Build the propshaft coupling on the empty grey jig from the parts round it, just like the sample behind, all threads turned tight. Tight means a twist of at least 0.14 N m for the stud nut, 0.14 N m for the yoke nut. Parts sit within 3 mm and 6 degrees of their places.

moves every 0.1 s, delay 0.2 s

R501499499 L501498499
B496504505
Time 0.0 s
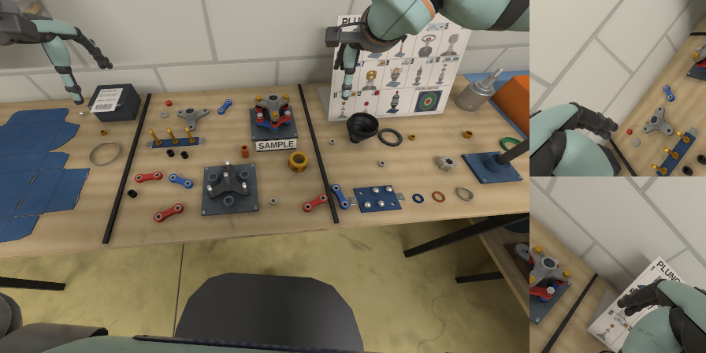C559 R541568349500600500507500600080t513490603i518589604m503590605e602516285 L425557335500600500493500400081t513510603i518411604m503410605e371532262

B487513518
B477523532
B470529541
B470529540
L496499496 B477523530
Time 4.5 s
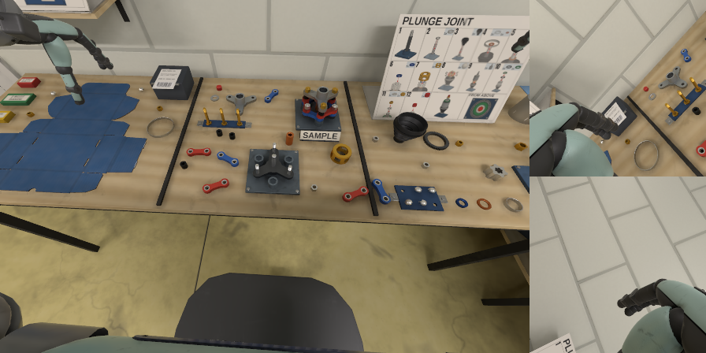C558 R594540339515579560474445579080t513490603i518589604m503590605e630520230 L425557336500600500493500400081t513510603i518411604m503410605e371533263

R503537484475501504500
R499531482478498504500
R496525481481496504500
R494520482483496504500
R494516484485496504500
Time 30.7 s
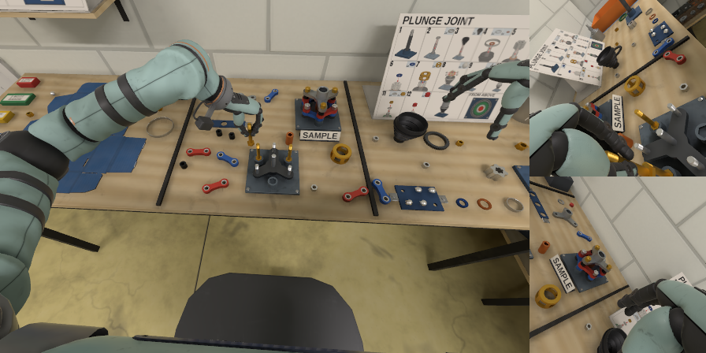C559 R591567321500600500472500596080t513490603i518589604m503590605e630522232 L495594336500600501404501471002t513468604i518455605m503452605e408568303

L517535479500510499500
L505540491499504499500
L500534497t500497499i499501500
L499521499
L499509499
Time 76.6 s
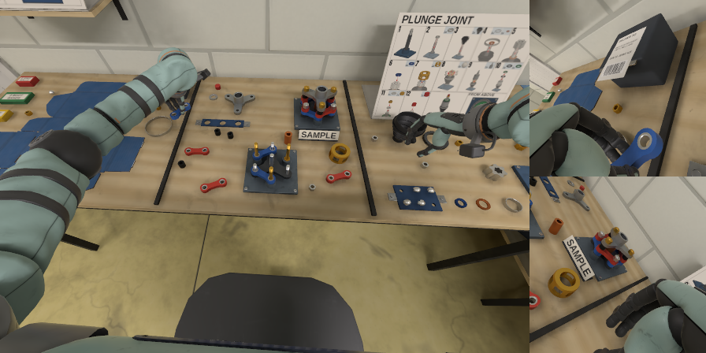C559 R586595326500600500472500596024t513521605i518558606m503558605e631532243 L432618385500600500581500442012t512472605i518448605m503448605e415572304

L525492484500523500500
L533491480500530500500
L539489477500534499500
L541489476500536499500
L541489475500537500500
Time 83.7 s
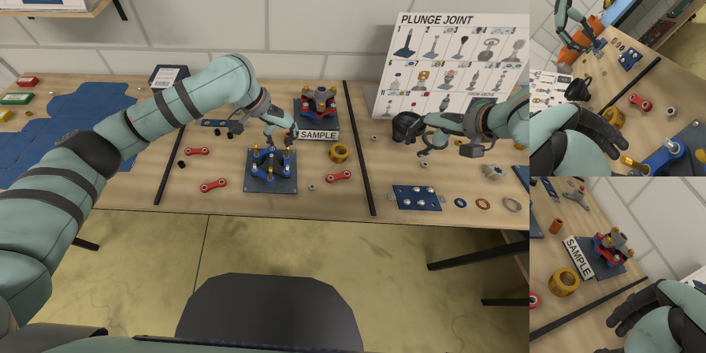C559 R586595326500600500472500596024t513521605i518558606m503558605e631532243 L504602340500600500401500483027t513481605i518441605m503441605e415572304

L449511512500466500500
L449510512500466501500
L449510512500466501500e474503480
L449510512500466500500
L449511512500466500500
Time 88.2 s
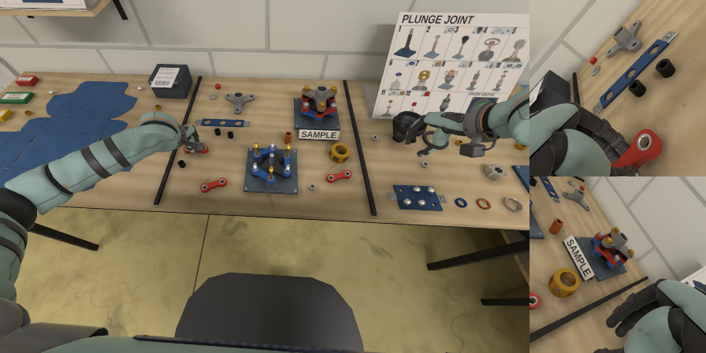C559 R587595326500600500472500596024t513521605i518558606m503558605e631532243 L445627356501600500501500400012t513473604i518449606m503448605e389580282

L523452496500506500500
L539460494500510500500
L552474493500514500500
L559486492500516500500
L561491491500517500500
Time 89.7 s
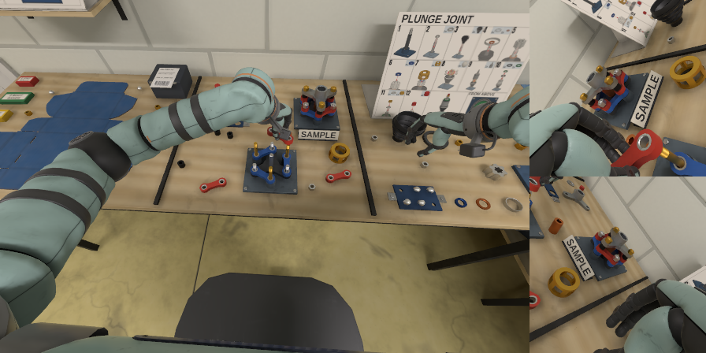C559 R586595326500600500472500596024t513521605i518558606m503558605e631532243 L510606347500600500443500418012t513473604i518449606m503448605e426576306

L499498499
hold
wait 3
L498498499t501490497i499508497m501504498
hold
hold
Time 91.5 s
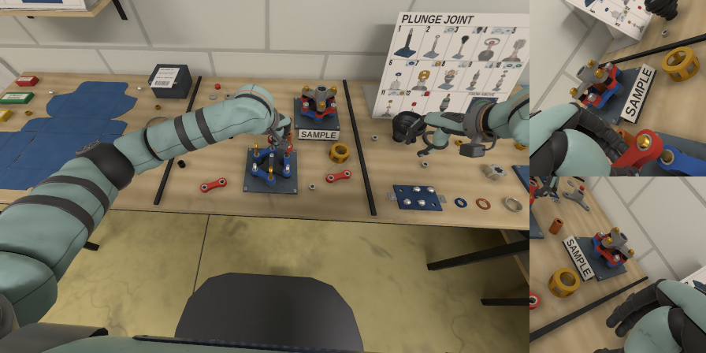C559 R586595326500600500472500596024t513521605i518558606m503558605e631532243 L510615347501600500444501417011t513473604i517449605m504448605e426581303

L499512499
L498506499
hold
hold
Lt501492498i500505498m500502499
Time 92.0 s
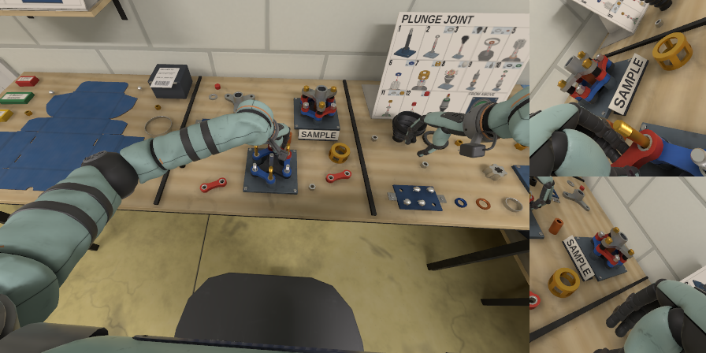C559 R586595326500600500472500596024t513521605i518558606m503558605e631532243 L510621347501600500444501417011t513473604i517449605m504448605e426584302

Lt500497500i500502500m500501500
Lt500501500i500499500m500499500
Lt500501500i500499500m500499500
Lt500502500i500498500m500498500
Lt500502500i500498500m500498500
Lt500504500i500496500m500496500
Lm500497500
hold
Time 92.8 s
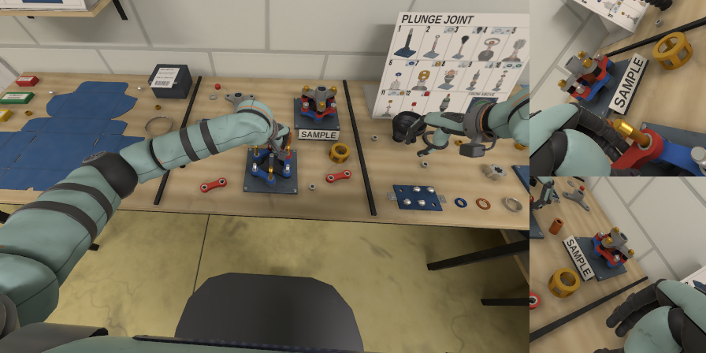C559 R586595326500600500472500596024t513521605i518558606m503558605e631532243 L510621347501600500444501417018t513476605i518445606m504445605e426584302

hold
Lt500501500
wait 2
R488499499t500499500i500501500m500501500 L499488499
R476500499 L496477498
R463501500500499500500 L486467497500499500500
R451503501 L474463496500498500500
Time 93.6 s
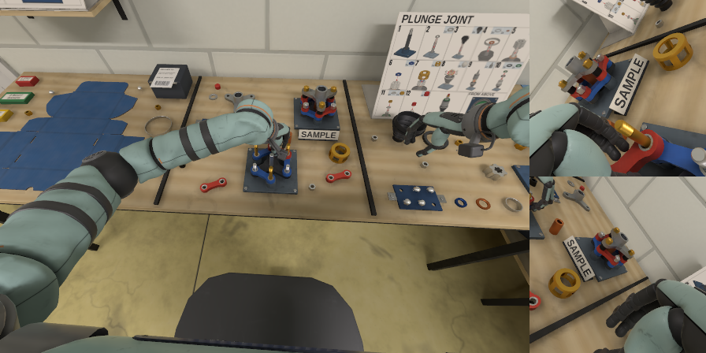C559 R583595326500600500472500596025t513521605i518558606m503558605e631534246 L510618347501600500444501417023t513479605i518443606m504443605e426582303

R444504503500499500500 L459470494500497500500
R440504504 L447478493499497500500
R437504502501499500500 L441485492499497500500
R437503500501499500500 L440489491500497501500
R438503495500499500500 L440491491500496501500
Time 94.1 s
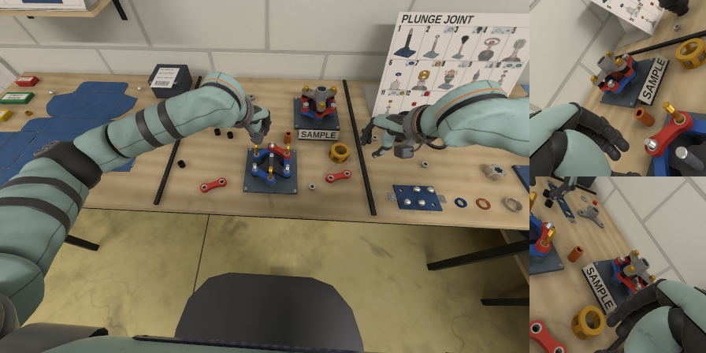C559 R555598328500600499471501596026t513520605i518559606m503559605e623546269 L491604344501600500447501415023t513479605i518443606m504443605e406574299

R439504491500499500500e459513544 L441491491499496500500
R440504491500498501500e454510540 L441491491499497501500
R440504492 L441491491499497501500
R441505494500499500500 L441491491499496501500
R441504496501499500500 L443491491500496501500
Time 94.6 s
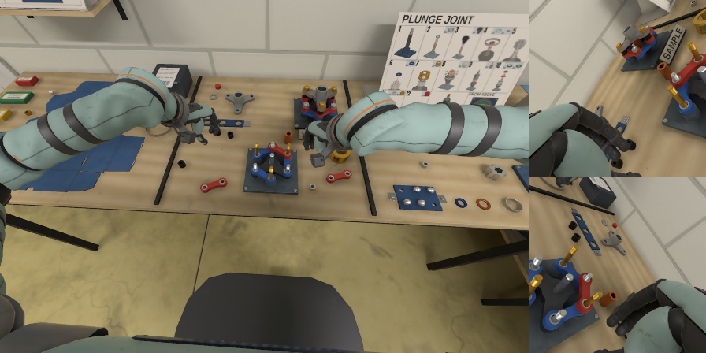C559 R522601326500600499468501595026t513520605i518559606m503559605e600553292 L459599340501600500453500412023t513479605i518443606m504443605e381565281

R441504496 L449492492500497500500
R441504496500499501500 L456493493500497500500
R441504497500498501500 L467494495
R442507498 L480495496499499501500
R446516498500499501500 L491496498
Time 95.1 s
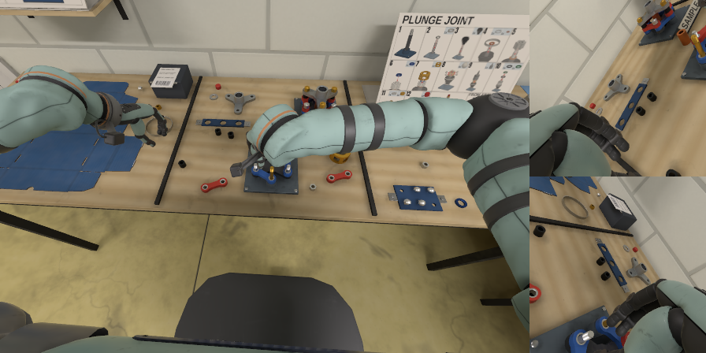C559 R489604325501600500467501594026t513520605i518559606m503559605e569557304 L431596337501600500458501409023t513479605i518443605m504443605e369550261

R453526498
R469535499501499501500
R485539499
R496532499
R501522500
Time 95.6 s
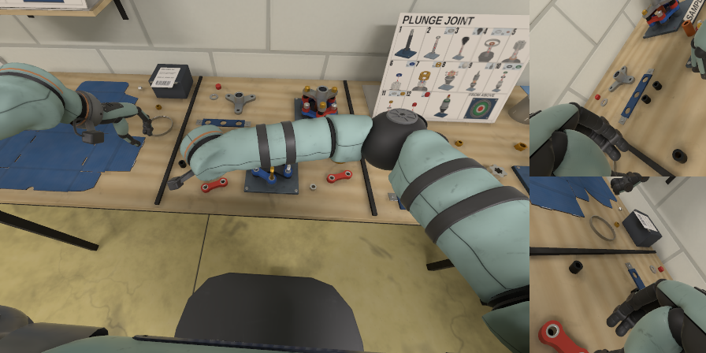C559 R465618325501600500465501594026t513520605i518559606m503559605e547567301 L427595337500600499459499409023t513479605i518443605m504443605e369548260

R502511499
hold
hold
R501498500
hold
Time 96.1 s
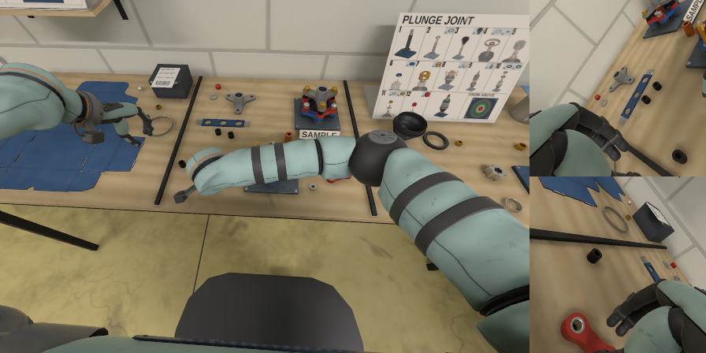C559 R464627325500600500465500594026t513520605i518559606m503559605e547571300 L427595337500600499459499409023t513479605i518443605m504443605e369548260

hold
L502498498
R502498499 L503499498
hold
hold
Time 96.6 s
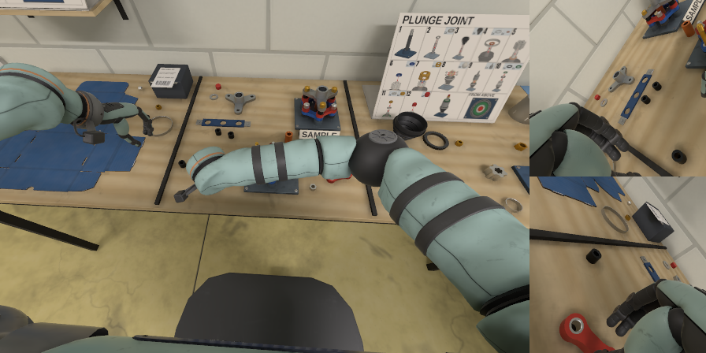C559 R464627325500600500465500594026t513520605i518559606m503559605e547571300 L428595336500600499459499409023t513479605i518443605m504443605e369548260

R501505499 L501498499
R500511498
R500512498
R501510498
hold
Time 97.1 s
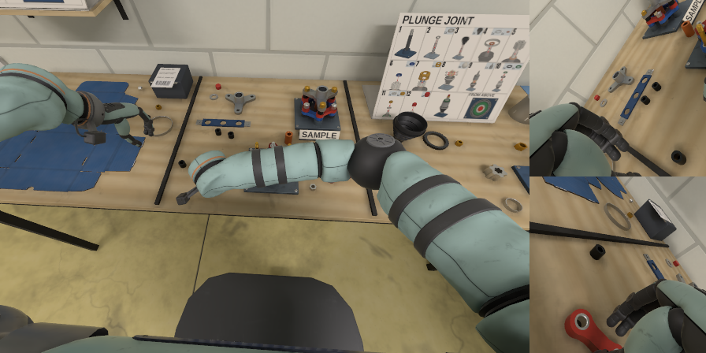C559 R464631325500600500465500594026t513520605i518559606m503559605e546573299 L428595336500600499459499409023t513479605i518443605m504443605e369548260

R501500499
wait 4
Rt500506500i500493500m500495500
hold
Rt500506500i500492499m500495500
Rt500505500i500492499m500495500
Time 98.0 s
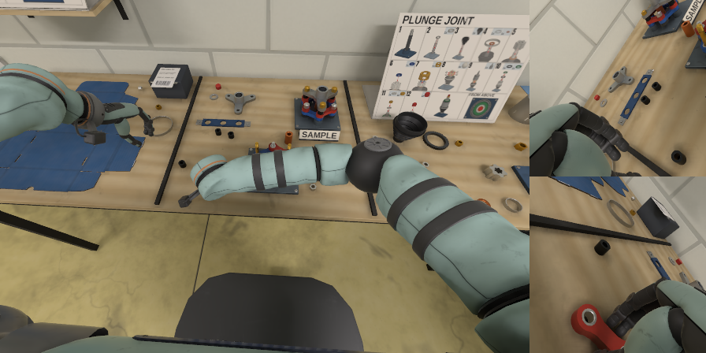C559 R464632325500600500465500594021t513522605i518556606m503557605e546574299 L428595336500600499459499409023t513479605i518443605m504443605e369548260

Rt500505500i500498500m500495500
Rt500500499m500495500
Rt500504499i500496499m500499499
Rt500508498i499493498m500498499
Rt501513496i499491497m500498498
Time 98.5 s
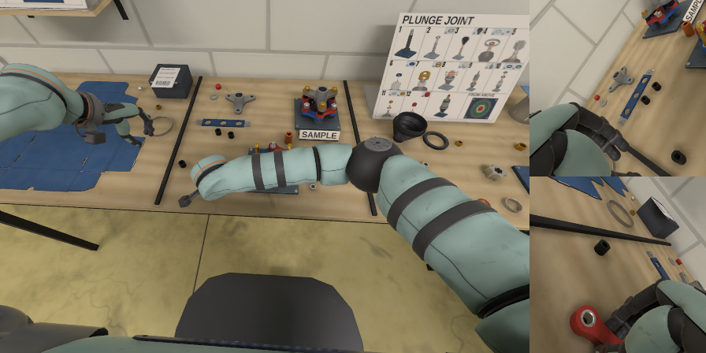C559 R464632325500600500465500594013t513525605i518551606m503551606e546574299 L428595336500600499459499409023t513479605i518443605m504443605e369548260

Rt501514496i499491497m500497499
hold
hold
R501488499m501496498e501492503
R502477500500498501500e504485506
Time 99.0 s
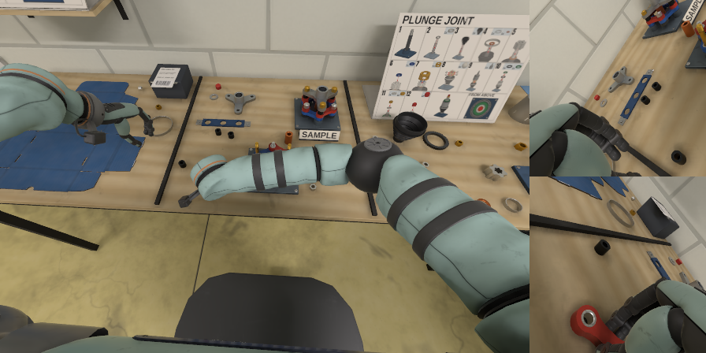C559 R464632325500600500465500594011t513527605i518550606m503551605e546574299 L428595336500600499459499409023t513479605i518443605m504443605e369548260

R508465503500493500500
R515458505500486500500
R522462509500477500500
R529471513500470500500
R532479514499467500500
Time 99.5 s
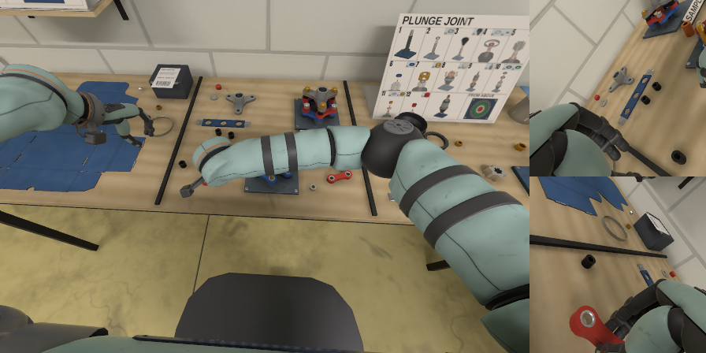C559 R469618327500600500451500587011t513527605i518550606m504551605e558563303 L428595336500600499459499409023t513479605i518443606m504443605e369548260

R532482514499466500500
R532482515500466500500
R531483515500467501500
R528486513500470501500
R525491511500474501500
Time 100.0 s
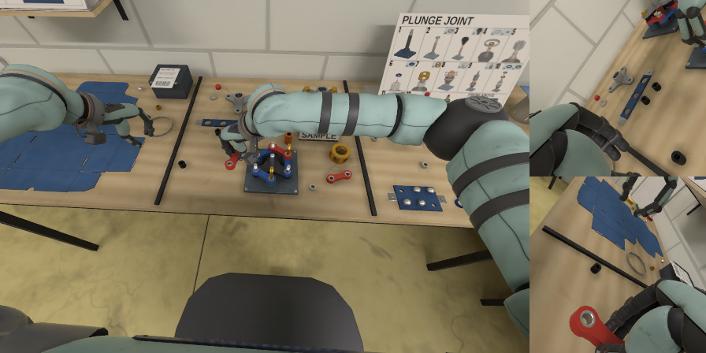C559 R485607334501600500409501542011t513527605i518550606m504551605e577557302 L428595336500600499459499409023t513479605i518443605m504443605e369548260

R518498507500482501500
R511504504500489500500
R505503501501495500500
hold
R501498498500500500500
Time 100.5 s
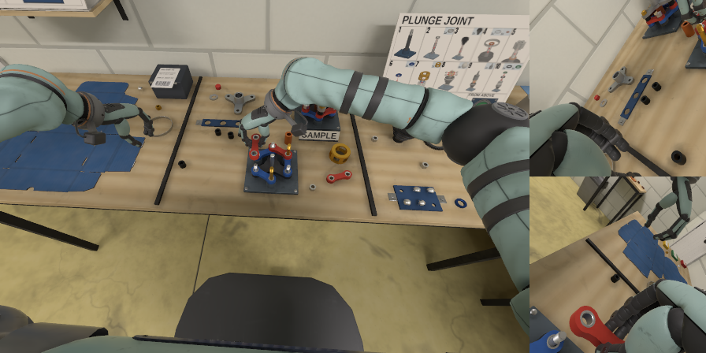C559 R494606339499600500400499507011t513527605i518550606m504551605e580560301 L428595336500600499459499409023t513479605i518443605m504443605e369548260

hold
hold
R500500499499501500500
R500503499498502500500
R500508499
R501513499
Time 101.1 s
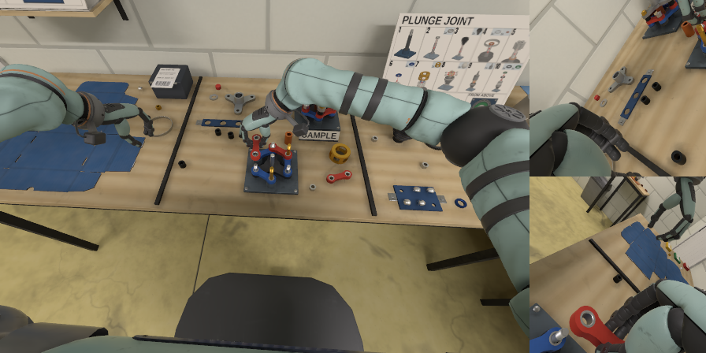C559 R494607339499600499400499508011t513527605i518550606m504551605e580560301 L428595336500600499459499409023t513479605i518443605m504443605e369548260

R501515499
R501515499
R501515499
R501515499
R501514499
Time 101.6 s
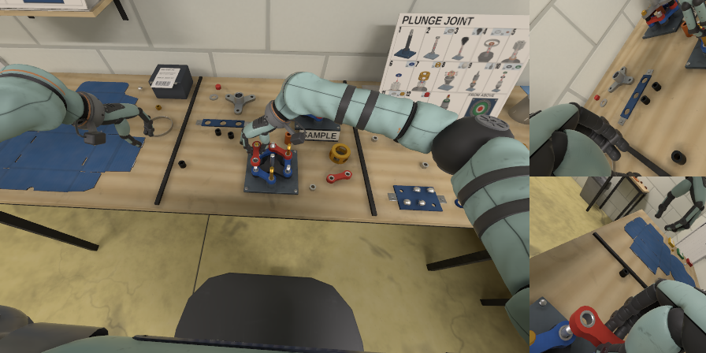C559 R494615339499600498400499509011t513527605i518550606m504551605e579566300 L428595336500600499459499409023t513479605i518443605m504443605e369548260

R501512499
R501507499
Rt502512496m499497499
hold
hold
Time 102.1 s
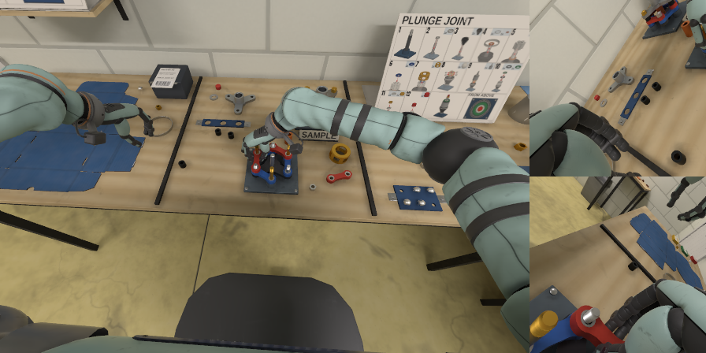C559 R494622339499600498400499509011t513527605i518550606m503551605e578569299 L428595336500600499459499409023t513479605i518443605m504443605e369548260

Rt501506499i500495499m500499500
R501498499t500500501i501500500m501500500
Rt500499500i500501500m501501500
Rt500499500i500502500m501502500
Rt500498499i499502499m500502499
R501498499t500497500i500503500m500503500
Rt500495500i500506500m500505500
Rt500497500i500505500
hold
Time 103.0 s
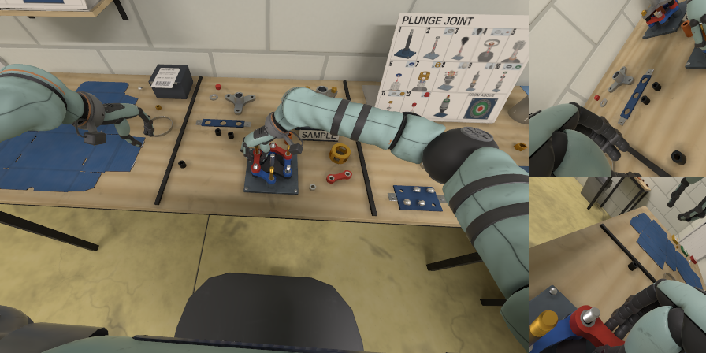C559 R494621339499600498400499509018t513523605i518554606m504554605e578569299 L428595336500600499459499409023t513479605i518443605m504443605e369548260

hold
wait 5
R501499498
hold
hold
R500488499
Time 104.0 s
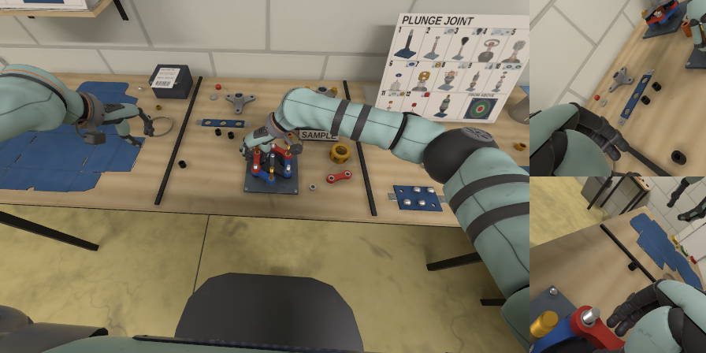C559 R494622339499600498400499509024t513521605i518558606m504558605e578569299 L428595336500600499459499409023t513479605i518443605m504443605e369548260

R501476499500501500500
R507463498500503500500
R515456497500505500500
R531462494500511500500
R547473492500517500500
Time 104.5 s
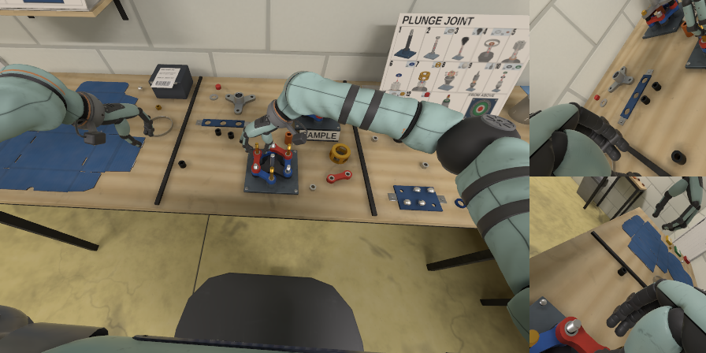C559 R497607338499600499401499513024t513521605i518558606m504558605e583560300 L428595336500600499459499409023t513479605i518443606m504443605e369548260

R556483491499520499500
R559491491499521499500
R560495491500522499500
R560496491500522500500
R560495491500522500500
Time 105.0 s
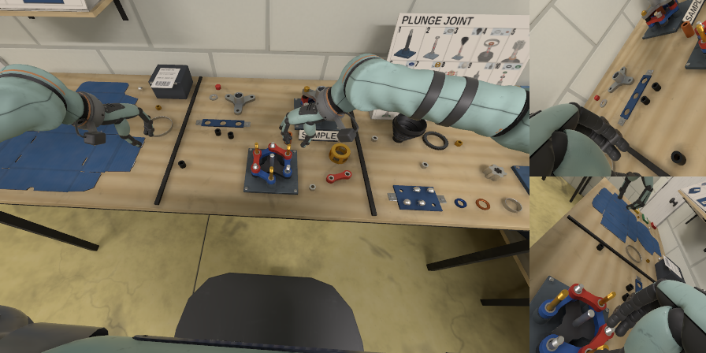C559 R526599334500600499412500548025t513521605i518558606m504558605e609550286 L427595336500600499459499409023t513479605i518443605m504443605e368548260

R560495491500522499500e534481459
R560496491499522499500e528480459
R559496491499522499500
R559495491500521499500
R558495491500521499500
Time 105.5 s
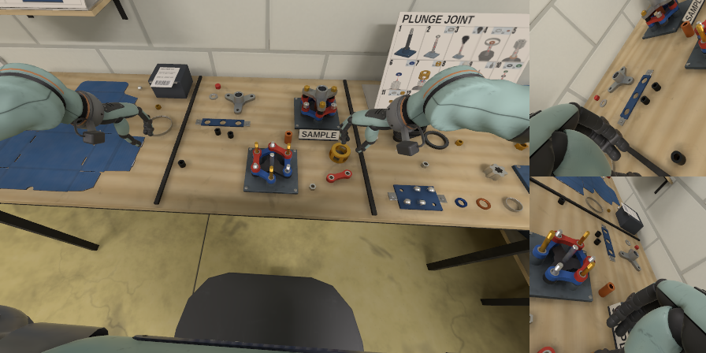C559 R558597329500600499440500580025t513521605i518558606m504558605e626540262 L427595336500600499459499409023t513479605i518443605m504443605e368548260

R553495492500520499500
R546496493500517499500
R534497494500512499500
R522497496500508499500
R510498498500504500500
